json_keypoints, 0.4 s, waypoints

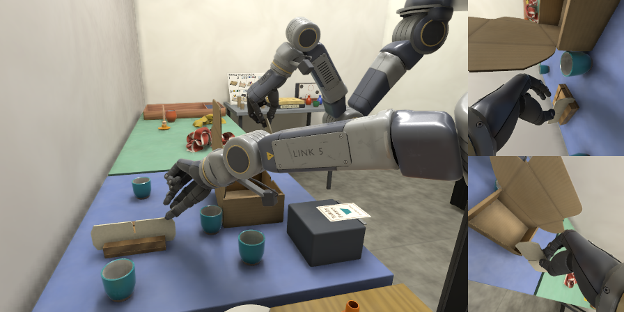R 481 -55 214, -7 -37 -93, 94 29 -19, 0, tips 16 40 124, 23 51 126, 6 52 124, -10 43 56, -22 41 51. L 636 242 89, 68 22 -69, -36 93 -6, 29, tips 15 -25 125, 23 -68 126, 6 -69 126, -10 -41 66, -21 -39 59. Base. Camera 398 721 374, 21 -93 -32, -98 -21 -1
{"right": {"points": [489.6, -11.1, 325.5, 471.4, -58.4, 216.3, 490.1, -52.5, 212.4], "thumb": [15.8, 39.6, 123.7], "index": [22.8, 51.0, 125.9], "middle": [6.5, 51.9, 124.3], "ring": [-10.3, 43.0, 56.0], "little": [-21.9, 41.4, 50.8]}, "left": {"points": [553.9, 215.7, 171.8, 627.3, 264.9, 87.1, 644.9, 219.8, 90.1], "thumb": [15.1, -25.1, 124.7], "index": [23.3, -68.4, 125.8], "middle": [6.1, -68.8, 125.7], "ring": [-10.1, -40.5, 65.9], "little": [-21.1, -39.0, 59.2]}, "base": [0.0, 0.0, 0.000]}

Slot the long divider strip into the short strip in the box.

{"right": {"points": [489.6, -11.0, 325.1, 471.4, -58.3, 215.9, 490.1, -52.4, 212.0], "thumb": [23.1, 71.0, 107.0], "index": [18.1, 30.9, 116.4], "middle": [5.5, 38.9, 117.3], "ring": [-10.7, 42.5, 55.6], "little": [-21.5, 41.3, 50.7]}, "left": {"points": [559.7, 217.0, 151.2, 636.0, 258.5, 66.9, 647.7, 228.8, 68.8], "thumb": [15.1, -32.9, 124.7], "index": [23.3, -57.4, 125.9], "middle": [6.0, -59.5, 125.7], "ring": [-10.2, -40.6, 65.4], "little": [-21.4, -39.0, 58.7]}, "base": [0.1, 0.0, 0.000]}
